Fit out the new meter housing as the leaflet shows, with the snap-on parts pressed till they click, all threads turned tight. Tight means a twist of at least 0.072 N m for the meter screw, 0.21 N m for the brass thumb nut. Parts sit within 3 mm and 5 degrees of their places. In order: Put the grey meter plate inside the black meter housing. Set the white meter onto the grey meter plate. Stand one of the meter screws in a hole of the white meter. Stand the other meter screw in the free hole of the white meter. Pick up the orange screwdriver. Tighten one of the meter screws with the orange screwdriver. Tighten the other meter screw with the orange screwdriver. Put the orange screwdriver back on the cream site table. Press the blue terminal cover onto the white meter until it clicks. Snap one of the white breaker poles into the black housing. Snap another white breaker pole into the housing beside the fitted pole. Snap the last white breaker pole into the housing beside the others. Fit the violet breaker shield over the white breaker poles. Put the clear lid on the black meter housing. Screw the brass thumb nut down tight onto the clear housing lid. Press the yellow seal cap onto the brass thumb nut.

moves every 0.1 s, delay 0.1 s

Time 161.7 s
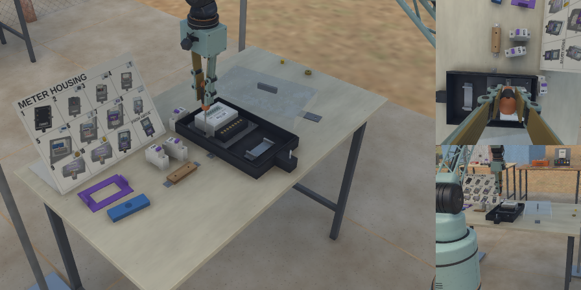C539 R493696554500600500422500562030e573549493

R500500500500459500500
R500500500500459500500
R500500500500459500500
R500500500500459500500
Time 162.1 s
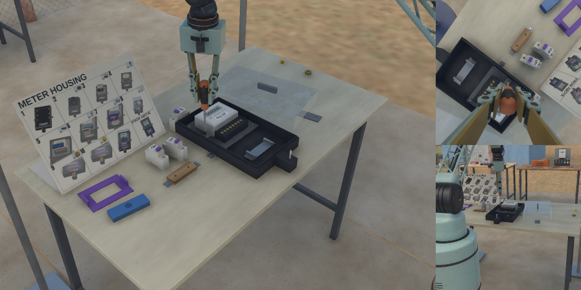C539 R493696554500600500401500514030e573549493

R500500500500459500500
R500499500500458500500
R500499499500458500500
R500500499500459500500
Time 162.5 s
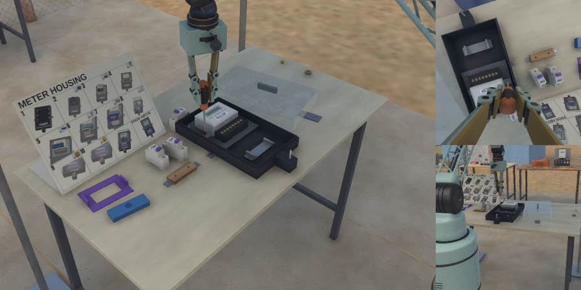C539 R493695554500600500411500455030e573549493

R500500499500459500500
R500500500500459500500
R500499500500459500500
R500500500500458500500
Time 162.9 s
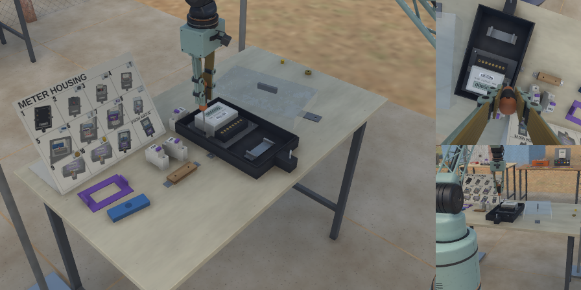C539 R493695553500600500459500409030e573549493

R500500500500458500500
R500500500500459500500
R501500500500459500500
R501500499500459500500
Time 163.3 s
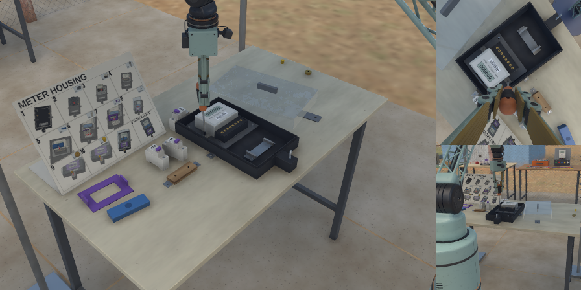C539 R493696553500600500519500402030e573549493

R500500500500458501500
R500499500500458501500
R500499500500459500500
R500499500500459500500
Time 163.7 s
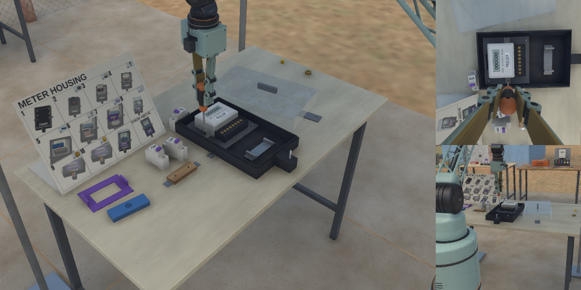C539 R493695553500600500573500431030e573549493

R500500501500459500500
R501500501500458500500
R500500500500459500500
R500500500501459500500
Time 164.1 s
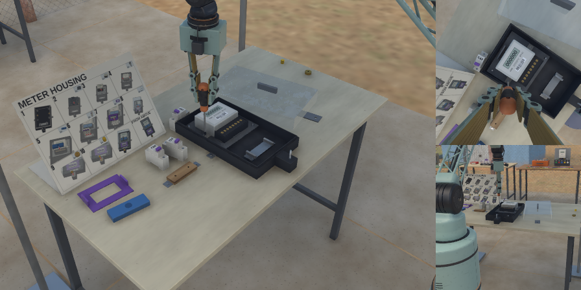C539 R493696554500600500598500478030e573549493

R500500500500459500500
R500499500500458500500
R500499501500459500500
R500500500500465500500
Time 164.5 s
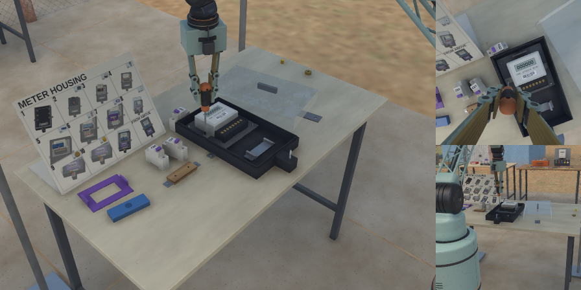C539 R493695554500600500590500544030e573549493

R500501500500473500500
R500504500500484500500
R500506500500496500500
R500505500500510500500
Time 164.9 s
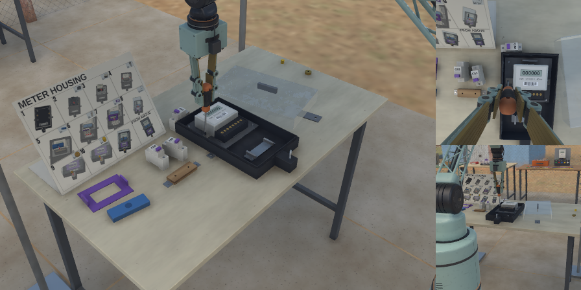C539 R493696554500600500575500566030e573550493

R500504500500522500500
R500504500500532500500
R500504500500539500500
R500503500500542500500
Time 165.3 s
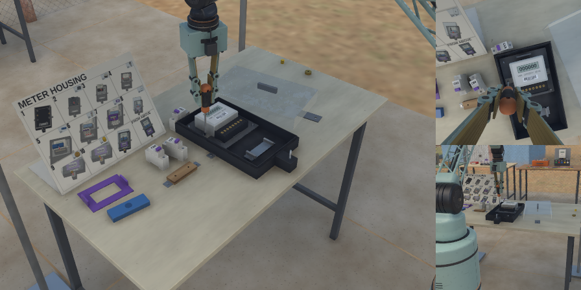C539 R493697554500600500596500529030e573550493

R500503500500542500500
R500503499500542500500
R500503499500542500500
R500503500500543500500
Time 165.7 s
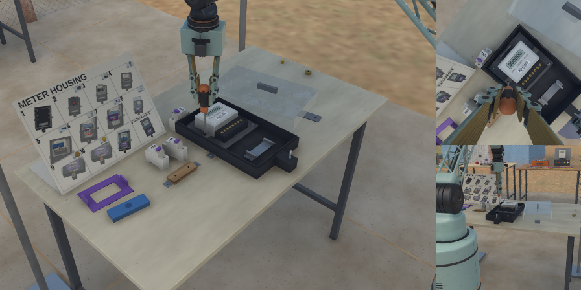C539 R493697553500600500595500470030e573550493

R500503500500543500500
R500503500500542500500
R500503500500542500500
R500503500500543500500
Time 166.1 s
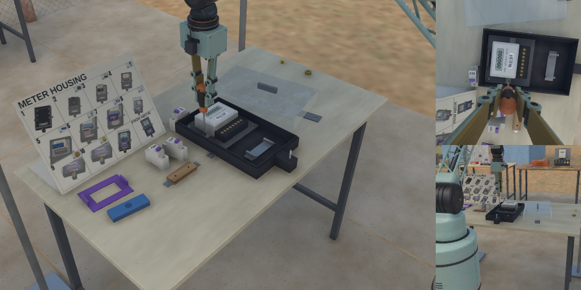C539 R493697553500600500561500420030e573550493

R500503500500543500500
R500503500500542500500
R500503500500542500500
R500503500500543500500
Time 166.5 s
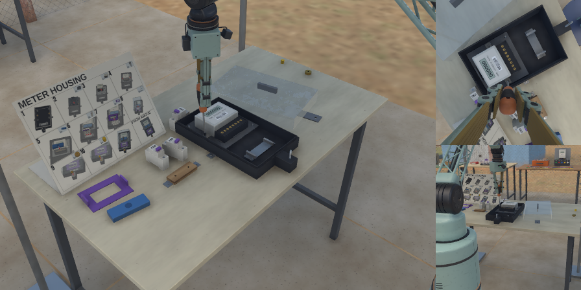C539 R493697553500600500504500400030e572550493

R500503500500543500500
R499503500500542500500
R500503500500542500500
R500503500500542500500
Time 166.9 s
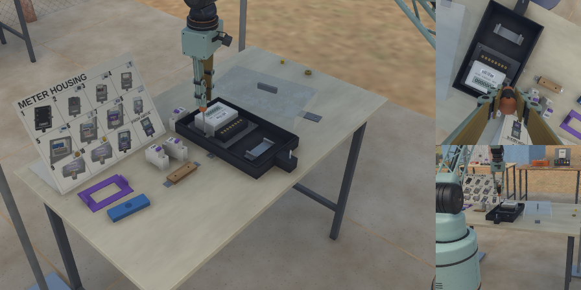C539 R493697553500600500452500412030e572550493

R500503500500543501500
R500503501500543500500
R500503501500542500500
R500503500500542500500
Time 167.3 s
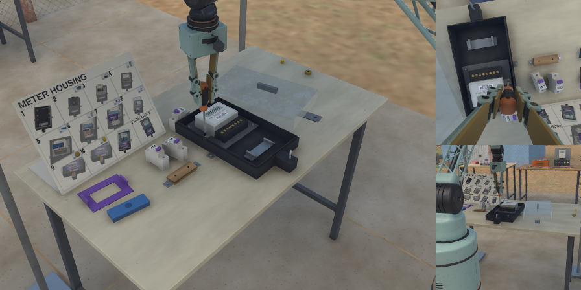C539 R493697554500600500407500463030e572550493

R500503500500543501500
R500503500500543501500
R500503500500542500500
R500503500500542500500
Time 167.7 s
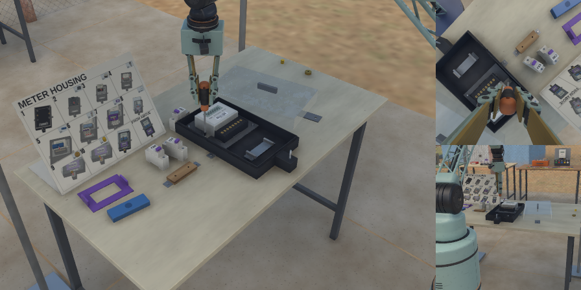C539 R493697554500600500403500523030e572550493

R500503500500543501500
R501503500500543501500
R500503500500541501500
R500503500500536500500
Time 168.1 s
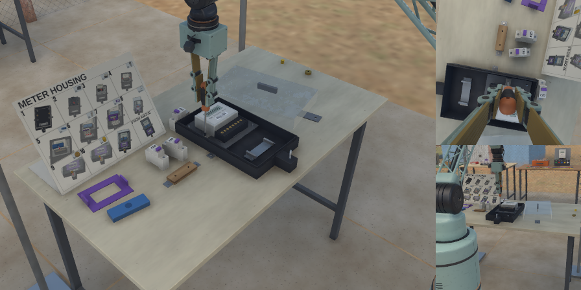C539 R493697554500600500433500574030e573550493

R500503501500528500500
R500503500500517500500
hold
R500503500
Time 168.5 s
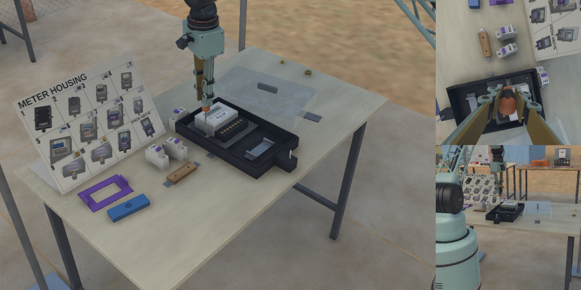C539 R493697554500600500455500589030e572550493

hold
hold
R500499500
R500496500500499500500
